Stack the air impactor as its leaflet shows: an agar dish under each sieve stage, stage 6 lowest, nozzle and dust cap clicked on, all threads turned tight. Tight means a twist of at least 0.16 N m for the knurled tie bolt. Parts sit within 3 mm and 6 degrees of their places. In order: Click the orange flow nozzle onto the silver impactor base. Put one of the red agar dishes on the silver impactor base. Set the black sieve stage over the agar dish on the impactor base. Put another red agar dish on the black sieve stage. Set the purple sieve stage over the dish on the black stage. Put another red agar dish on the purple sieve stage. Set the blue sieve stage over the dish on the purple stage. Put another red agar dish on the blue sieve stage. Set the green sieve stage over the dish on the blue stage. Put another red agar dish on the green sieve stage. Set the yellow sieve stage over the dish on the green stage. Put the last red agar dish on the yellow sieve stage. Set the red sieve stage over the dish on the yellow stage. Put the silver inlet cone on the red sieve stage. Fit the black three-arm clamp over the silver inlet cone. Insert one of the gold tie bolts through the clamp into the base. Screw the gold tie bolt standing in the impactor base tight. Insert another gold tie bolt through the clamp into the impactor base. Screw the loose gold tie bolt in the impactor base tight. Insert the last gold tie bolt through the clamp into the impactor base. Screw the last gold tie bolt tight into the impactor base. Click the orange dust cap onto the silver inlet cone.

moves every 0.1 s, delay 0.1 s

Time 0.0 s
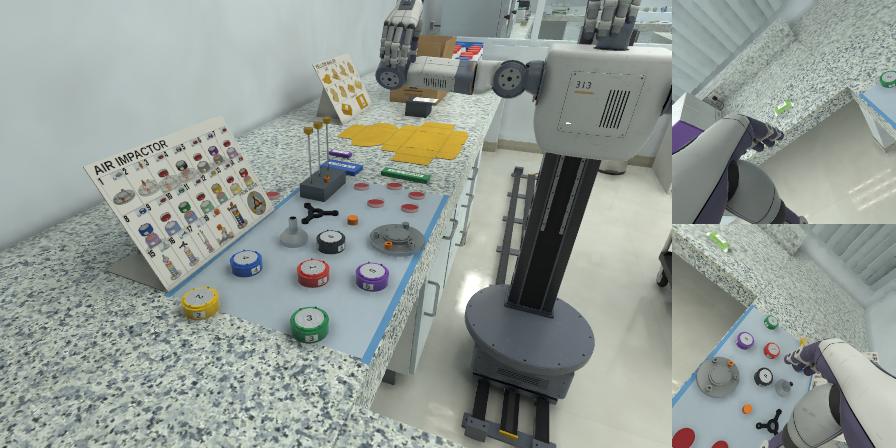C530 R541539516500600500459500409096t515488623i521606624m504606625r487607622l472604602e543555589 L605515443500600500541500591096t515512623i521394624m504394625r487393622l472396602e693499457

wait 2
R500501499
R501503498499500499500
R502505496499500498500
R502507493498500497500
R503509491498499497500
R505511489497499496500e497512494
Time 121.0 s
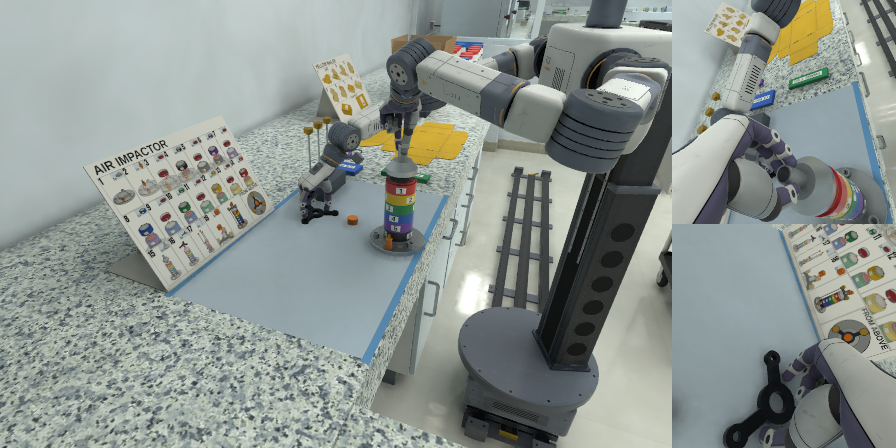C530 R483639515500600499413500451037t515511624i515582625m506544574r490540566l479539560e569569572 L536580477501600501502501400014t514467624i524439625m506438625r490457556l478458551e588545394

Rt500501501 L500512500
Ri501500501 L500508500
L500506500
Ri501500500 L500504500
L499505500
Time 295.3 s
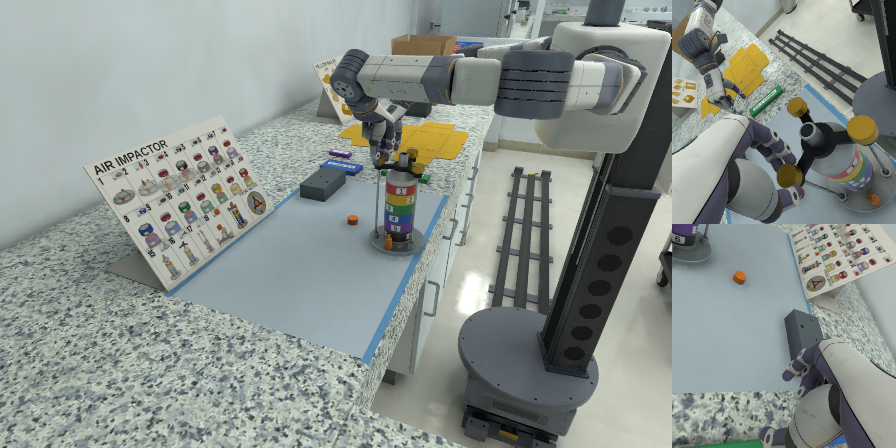C530 R540614573500600500418500443037t515511625i515582625m506544574r490540566l479539560e618557645 L523585477500600501439501421020t516470624i524436626m506436625r490457556l478458551e570532408

L500501501499556500500
L500501500499556500500e477499538
L500501500499551500500
L500500500498531500500
hold
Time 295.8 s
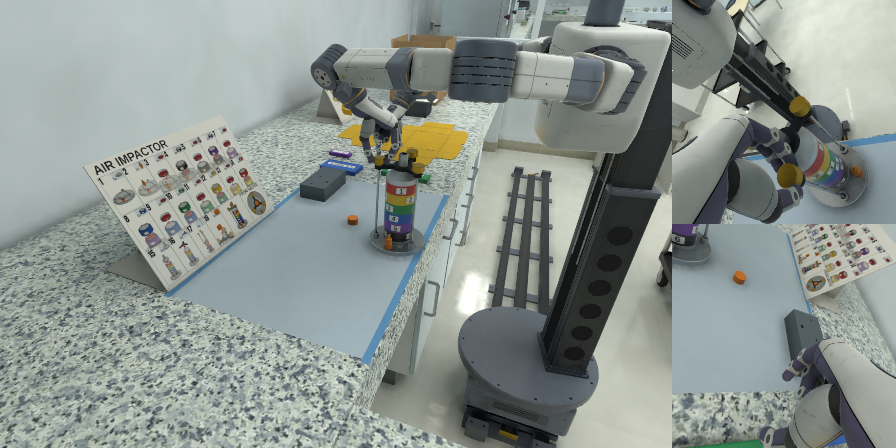C530 R540614574500600500418500443037t515511625i515582625m506544574r490540566l479539560e618557645 L523585477501600501400500503020t517471624i524436626m506436625r490457556l478458551e557530428

hold
Lt499483495m500506497
L500499500500498500500t500492498i499504499m500503499
L500497500500496500500t501500500i500499500m500500501
L500495500500491500500t500502500i500498500m500498500e503495496
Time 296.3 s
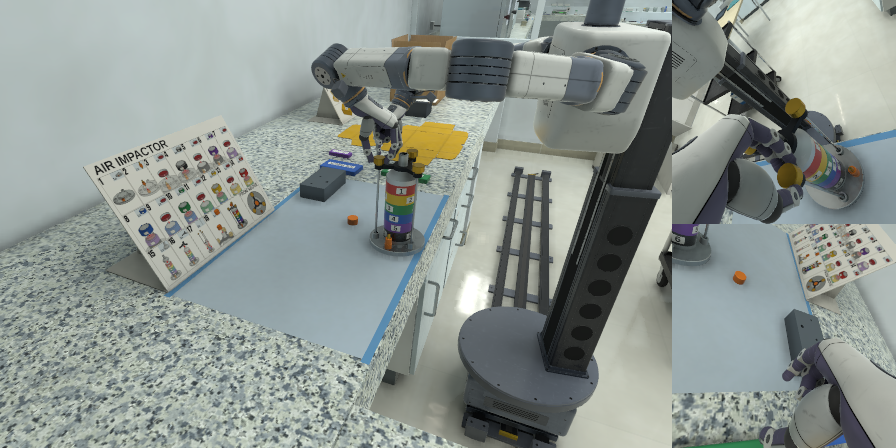C530 R540614573500600500418500443037t515511625i515582625m506544574r490540566l479539560e618557645 L523585477501600500400501505021t517471624i524435626m506435625r490457556l478458551e556530429

L500493500500485501500t500504500i500496500m500496500
L500495499500470501500t500505500i500495500m500495499r500502502l500501502
L500499499500455500500t499504500r500501504l500501503e516502471
L500501498500447500500t499502500r500502507l501502506
L501500499500445500500i500500499l500500504e528501460
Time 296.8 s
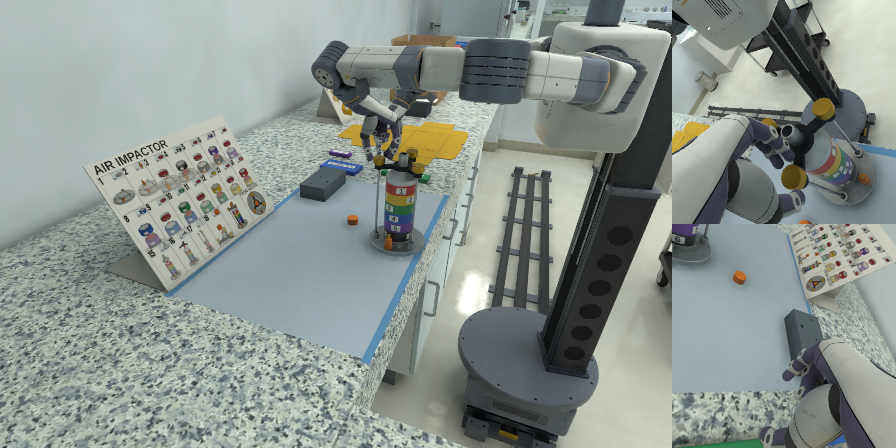C530 R540614574500600499418500443037t515511625i515582625m506544574r490540566l479539560e619557645 L522583477500600500411500455032t516477624i524429626m507430625r490458559l478459553e560530422

L501499499500445500500t499500500r500500504l500500502
L501499500501445500500r500500502l500500502e535500461
L501500500501445501500r500501503
L501500500501446501500r500500502
L501500500501449501500r500500502l500500501
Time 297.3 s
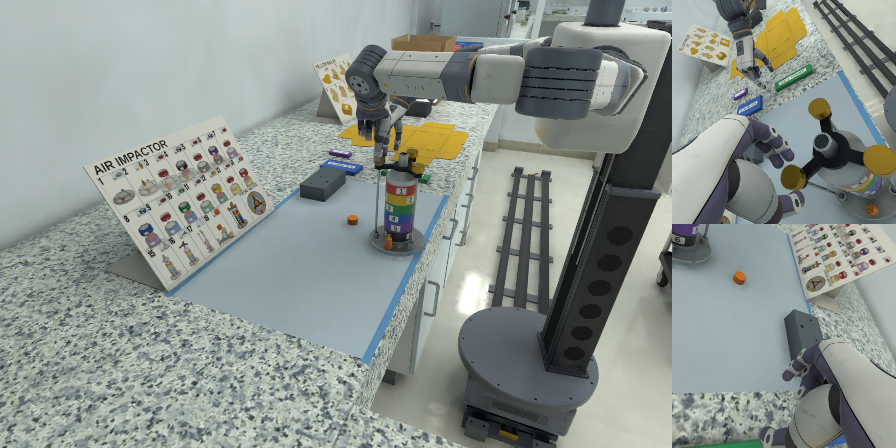C530 R540614573500600499418500443037t515511625i515582625m506544574r490540566l479539560e619557645 L523583477500600499489499401033t515477624i524430625m507429625r490460565l478460558e576530402

L501500500501453501500r500500501e526497482
L501500501500457501500l501500501
L500499501500459500500
L500500501500459500500l501501501
L500500501500459500500e499505499
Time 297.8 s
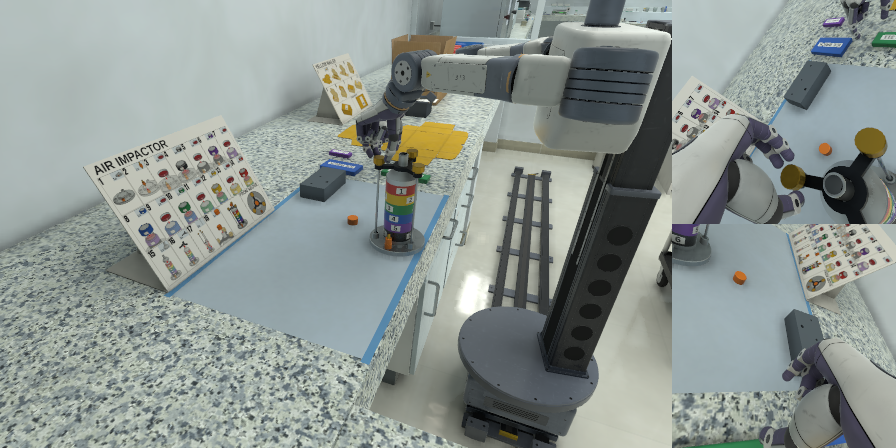C530 R540614573500600499418500443037t515511625i515582625m506544574r490540566l479539560e618557645 L523583477501600500565499424033t515477624i524430625m507429625r490460566l479460559e587529393

L500500501500458501500
L500500500500455501500e484499511
L500500501500451500500
L499500501500448500500
L499500501499447500500
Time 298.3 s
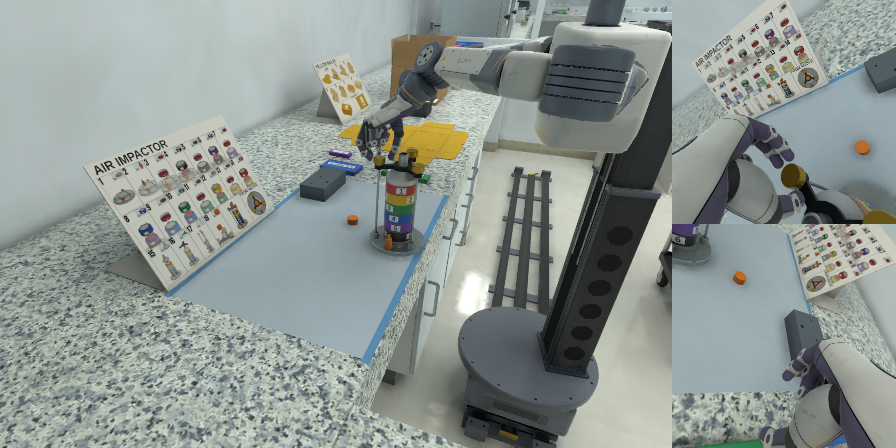C530 R540614573500600500418500443037t515511625i515582625m506544574r490540566l479539560e618557645 L523583477500600501600500496033t515477624i524430625m507429625r490460566l479461560e582529397

L499500501499446500500e462482543
L500500501499445499500
L500500501499445499500e469484546
L500501501499446499500e476475548
L500500500499451499500e484472542
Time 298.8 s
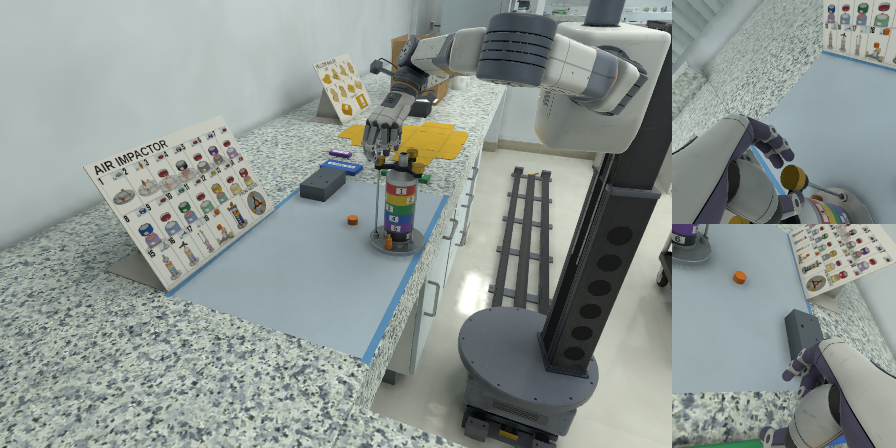C530 R540614573500600500418500443037t515511625i515582625m506544574r490540566l479539560e618557645 L523583477500600501559499581033t515477624i524430625m507429625r490460566l479461560e565522417

L500498500499471499500
hold
hold
hold
L500504500500502500500t500491500i500507500m500508500
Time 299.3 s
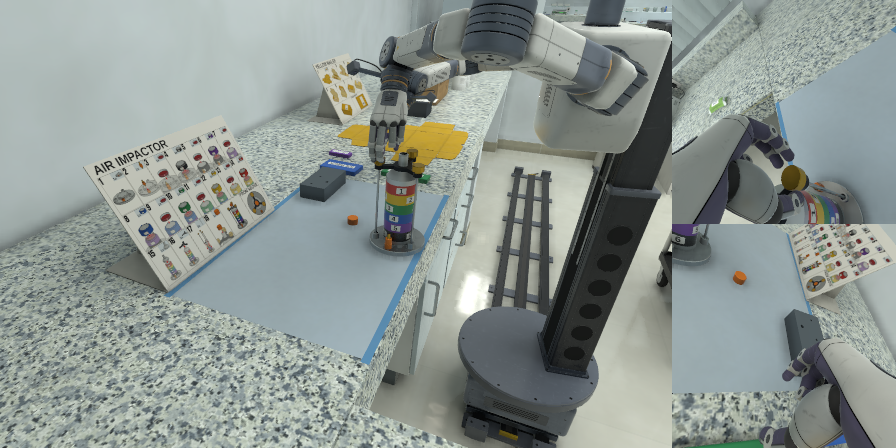C530 R540614573500600500418500443037t515511625i515582625m506544574r490540566l479539560e618557645 L523583477500600500528500596033t515477624i524430625m507429625r490460566l479461560e561515429

L500507501500504500500t500489500i500510500m500511500
L501506500t500498500i500505501m500504501
L501504500t500494498i499500499m500501498r500500499l500500499
Lt501486495i498503498m499505496r500500497l500500498
L500502501500503500500t502479493i498507497m499508496l501500497
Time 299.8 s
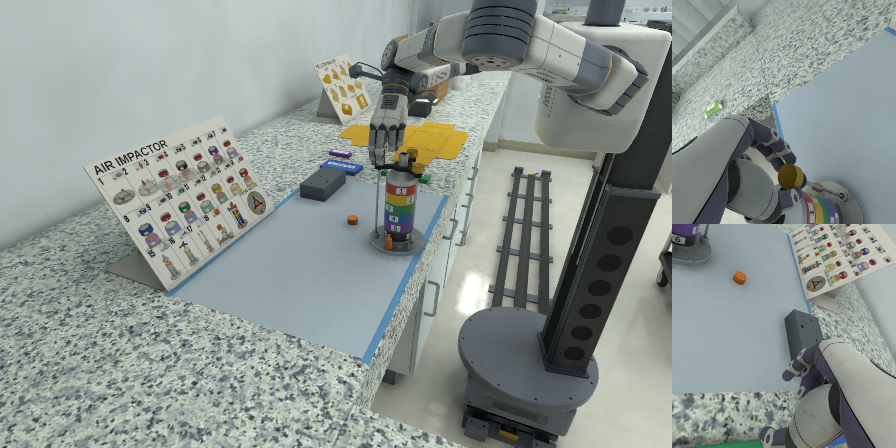C530 R540614573500600500418500443037t515511625i515582625m506544574r490540566l479539560e618557645 L523585477500600500531500595023t515472624i524434625m507434625r490460566l479461559e561515428

L500501500500521500500i499508498r500500497e508497488
L500501499500541500500i499510497m500510497r500500497l501500497
L500500498500552500500t501482494r500500497
L500501499500553500500r500500497l500500498e527507459
L499501499500553500500m500509497r500500497l500500498
